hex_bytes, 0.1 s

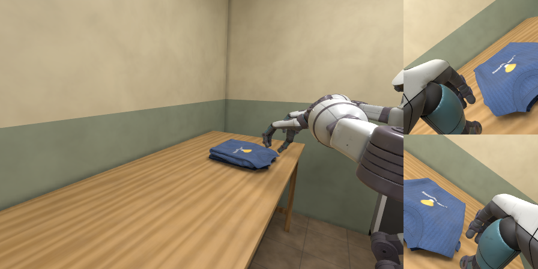R 545 282 1201, -26 95 15, -83 -30 46, 35, tips 21 30 153, 30 85 155, 6 86 155. L 346 282 897, -23 96 18, 72 29 -63, 35, tips 21 -30 153, 30 -86 154, 6 -86 154. Base. Camera 454, 0 24 97, 100 0 0

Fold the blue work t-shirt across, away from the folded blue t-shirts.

7FE7F488377F80F7ECB4880080080080080080080080080082080487D88880A822B42800800800800800800800800800800800800
